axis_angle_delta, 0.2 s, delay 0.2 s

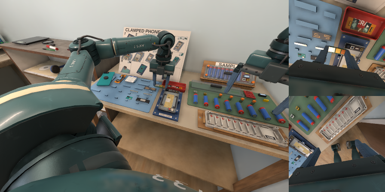R 479 38 175, 0 0 -100, 0 -100 0, 110. L 468 364 65, 0 0 -100, 49 -87 0, 52. Base. Head 48 40. Camera 86 63 389, 51 57 -64, 74 -67 0

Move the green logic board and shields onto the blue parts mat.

left position: -3.4 9.3 0.0; rotation: 0.05 0.00 -1.00 0.5; gripper: 4.9
base: 0.0 0.0 0.0
